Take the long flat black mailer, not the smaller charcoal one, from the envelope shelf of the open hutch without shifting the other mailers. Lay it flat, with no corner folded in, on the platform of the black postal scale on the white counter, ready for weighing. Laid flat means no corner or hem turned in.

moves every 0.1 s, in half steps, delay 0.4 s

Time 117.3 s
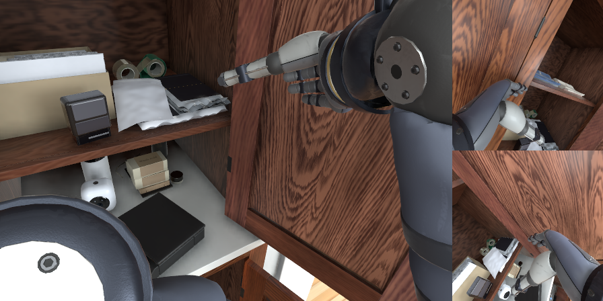C532 R512525333434542562571508570096t515488623i521606624m504606625r487607622l472604602e550576260 L407471322565530570563531429096t515512623i521394624m504394625r487393622l472396602e328514271

hold
R500504500 L500504500
R500516500e500516500 L500516500e500516500
R500530500e502530501 L500530500e500532500
R500542500e500542500 L500542500e500542500
R500550500e494552495 L500552500e497548500
R500548500e495548496 L500548500e497546500
R498542499e498542499 L498542499e500542500
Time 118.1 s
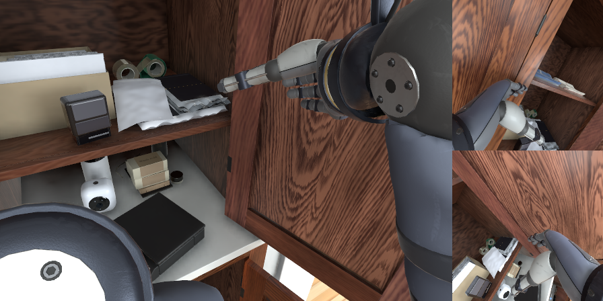C532 R512528333434542562571508570096t515488623i521606624m504606625r487607622l472604602e549578260 L407474322564530570563531429096t515512623i521394624m504394625r487393622l472396602e328515271

R498538499e500538500 L498538499e500540500
R500536500e500536500 L500536500e500538500
R500538500e500538500 L500538500e500538500
R500538500e502538501 L500538500e500538500
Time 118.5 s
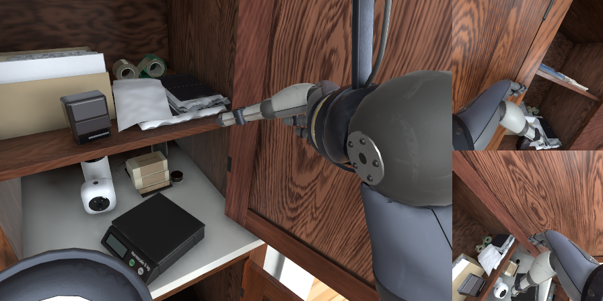C532 R512539333434542562571508570096t515488623i521606624m504606625r487607622l472604602e549591259 L407485322564530570563531429096t515512623i521394624m504394625r487393622l472396602e327527271

R500538500e502538501 L500538500e500538500
R500532500e505532504 L500532500e503534500
R500520500e508520506 L500520500e503524500
Re506506505
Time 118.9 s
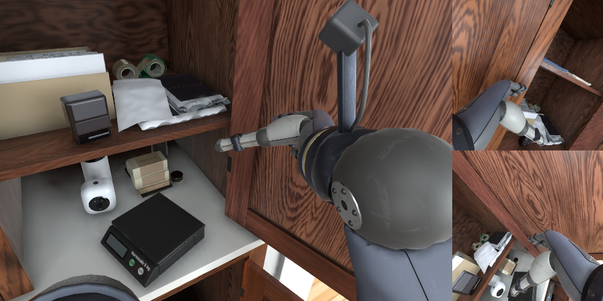C532 R512547333434542562571508570096t515488623i521606624m504606625r487607622l472604602e548597259 L407493322564530570563531429096t515512623i521394624m504394625r487393622l472396602e327534271

hold
hold
hold
L498502499
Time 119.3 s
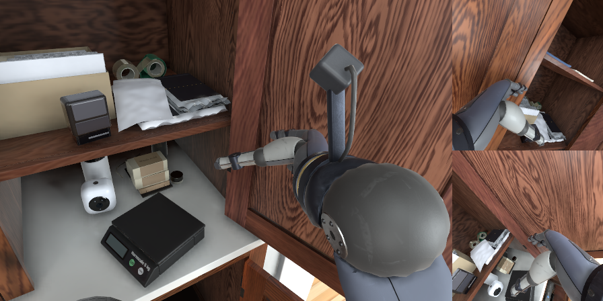C532 R512553333434542562571508570096t515488623i521606624m504606625r487607622l472604602e549604260 L407499322564531570563531429096t515512623i521394624m504394625r487393622l472396602e328541271

Rt499492497i501508497m500513497r499513495l497505497
Rt499484493i502506498m500514496r498514495l496504498
Rt498482491i502506497m500514495r498514494l497504497
Ri501506497m500514494r498513493l498504497
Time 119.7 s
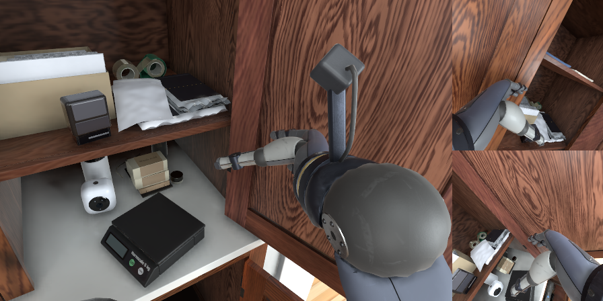C532 R512552333434542562571508570096t515488623i521606624m504606625r487607622l472604602e550604260 L407498322564530570563531429096t515512623i521394624m504394625r487393622l472396602e328541271

Ri501508496r498513492l498505496
Ri501510494m500508497r499510493l498507494
Ri501509495m500505498l498506494
Ri501508495m500504499l498505495
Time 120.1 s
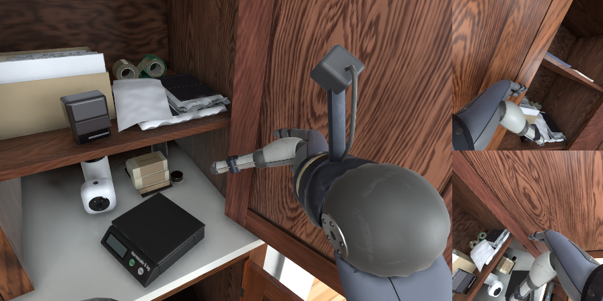C532 R512552333434542562571508570096t513473616i523612622m504621621r486622616l468608600e550604260 L407499322564530570563531429096t515512623i521394624m504394625r487393622l472396602e328541271

Ri501509494m500504499 L500500500
Rm500504499l500501499
Ri500505496m500504498
Ri500504497m500504498
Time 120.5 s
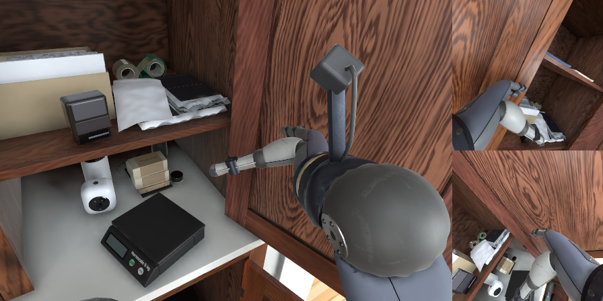C532 R512552333434542562571508570096t513470614i524624615m504632617r484633608l466616593e550604260 L407499322564530570563531429096t515512623i521394624m504394625r487393622l472396602e328541271

hold
R499500502500498497500
R495496511500496490500
R491492523500492480500
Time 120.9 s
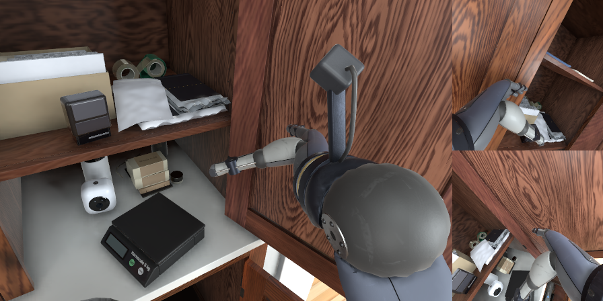C532 R512552333434542562571508570096t513469614i525631610m504638615r484634608l466618591e550604260 L407499322564530570563531429096t515512623i521394624m504394625r487393622l472396602e328541271

R486490532500488473500i500499500
R484490538501486468500
R483488540500486466500
R482488541500486466500i500501500
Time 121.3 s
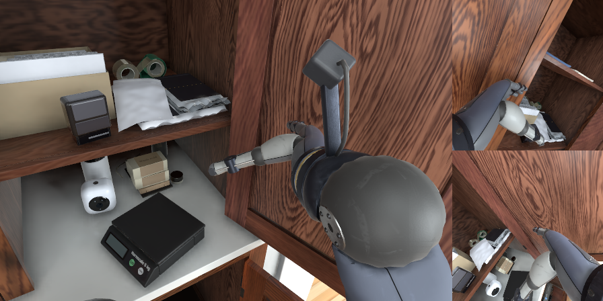C532 R512552335435546560569504572096t513469614i525633608m504640614r484634608l466618591e550602261 L407499322564530570563531429096t515512623i521394624m504394625r487393622l472396602e328541271

R481488540500486466500
R482488539502486467500e509460546
R482488539502486467500e505462551
R482488541500486466500
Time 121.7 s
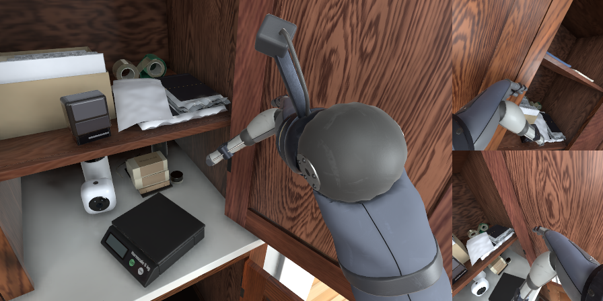C532 R508550343442561554560488579096t513469614i525632608m504640614r484634608l466618591e555593268 L407499322564530570563531429096t515512623i521394624m504394625r487393622l472396602e328541271

R481488540500486466500
R482490539500486466500
R482490539500486466500
R481490540500486466500
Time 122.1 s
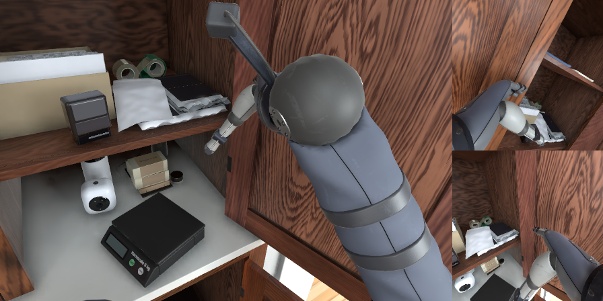C532 R505548353456576547544472586096t513469614i525633608m504640614r484634608l466618591e557582281 L407499322564530570563531429096t515512623i521394624m504394625r487393622l472396602e328541271

R479490542502486467500
R478492543502486467500
R475494551500486466500
R472498562500486466500
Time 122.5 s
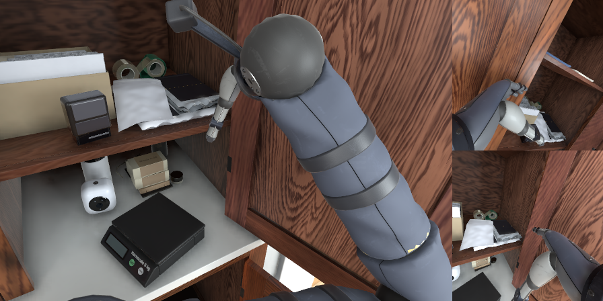C532 R501546361473586543525463589096t513469614i525633608m504640614r484634608l466618591e556573292 L407499322564530570563531429096t515512623i521394624m504394625r487393622l472396602e328541271

R470502572500486466500
R467504580502486467500
R464506583502488467500
R464506583502488467500
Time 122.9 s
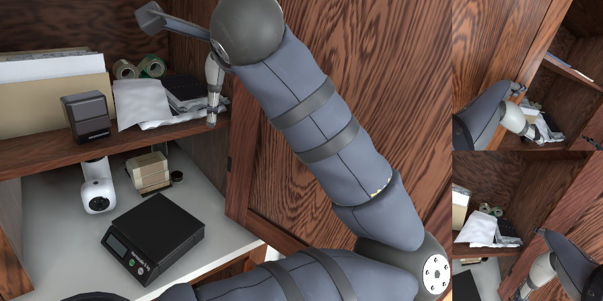C532 R497545371489590542507459591096t513469614i525633608m504640614r484634608l466618591e553569302 L407499322564530570563531429096t515512623i521394624m504394625r487393622l472396602e328541271

R469506576502488470500
R474506566503490472500e465492541
R478504551503492480500e473490530
R485500534502494487500
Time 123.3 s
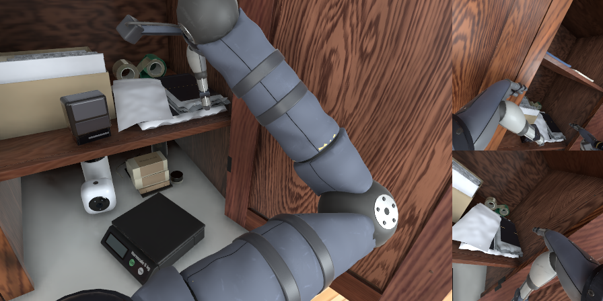C532 R490546389509591541487460591096t513469614i525633608m504640614r484634608l466618591e545564317 L407499322564530570563531429096t515512623i521394624m504394625r487393622l472396602e328541271

R494500515
R498500503501500498500
hold
R501500498
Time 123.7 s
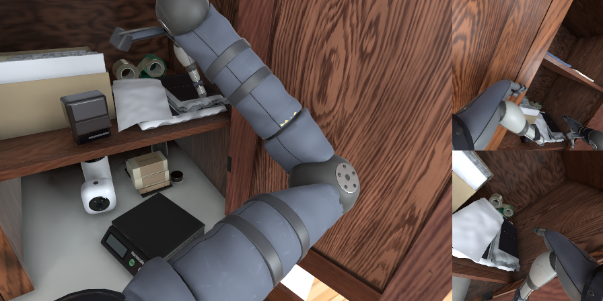C532 R485547403523587543473463589096t513469614i525633608m504640614r484634608l466618591e536562328 L407499322564530570563531429096t515512623i521394624m504394625r487393622l472396602e328541271

hold
R500500500
R500510510497500498500
R502526524494500495500
R503544540488500493500
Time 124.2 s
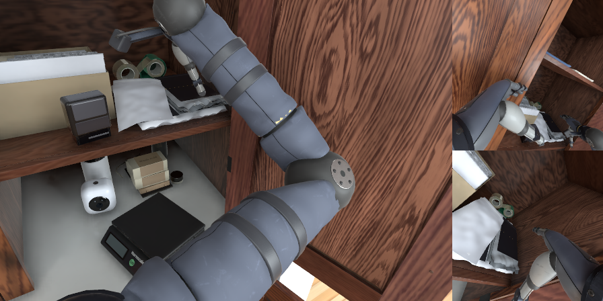C532 R485547404524587544472463589096t513469614i525633608m504640614r484634608l466618591e536562328 L407499322564530570563531429096t515512623i521394624m504394625r487393622l472396602e328541271

R502556551484502491500
R502560556484502491500
R504560555484502491500
R505554548486500492500
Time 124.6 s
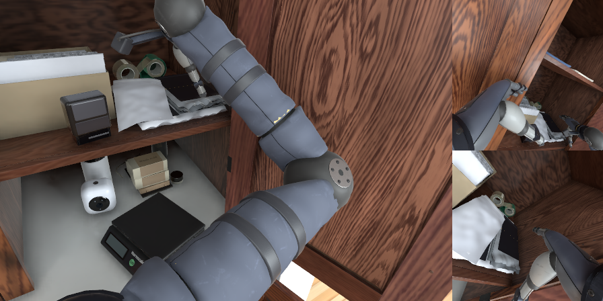C532 R486551407526588541471467590096t513469614i525633608m504640614r484634608l466618591e534563330 L407499321564530570563531429096t515512623i521394624m504394625r487393622l472396602e328541271

R503546540488500493500
R502534531490502493500
R500526524494502495500
R499516514497500498500
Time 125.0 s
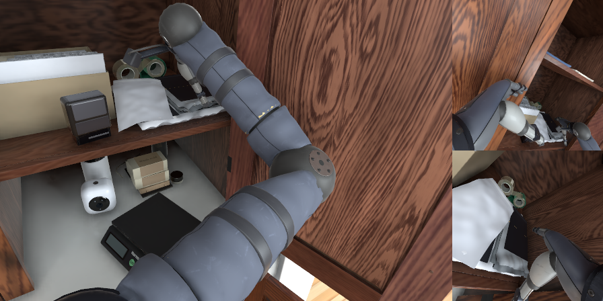C532 R486562417532590530471479593096t513469614i525633608m504640614r484634608l466618591e530563334 L407499322564531570563531429096t515512623i521394624m504394625r487393622l472396602e328541271

hold
hold
hold
hold
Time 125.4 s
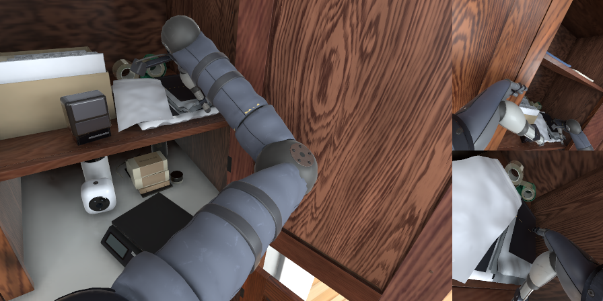C532 R487571425536591522471488595096t513469614i525633608m504640614r484634608l466618591e525564338 L407499322564530570563531429096t515512623i521394624m504394625r487393622l472396602e328541271

hold
R500500500
R500504500
R501508498
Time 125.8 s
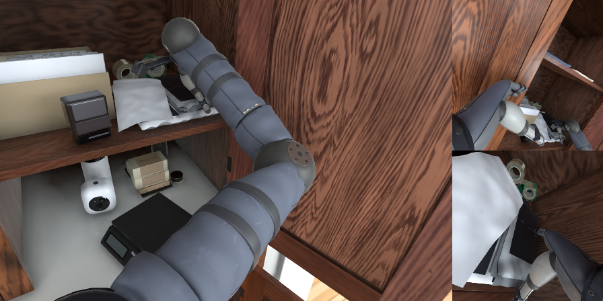C532 R487572425536591522471489595096t513469614i525633608m504640614r484634608l466618591e525564338 L407499322564530570563531429096t515512623i521394624m504394625r487393622l472396602e328541271

R501508498
R500508500
R497508500t501500500
R498508499t501499500
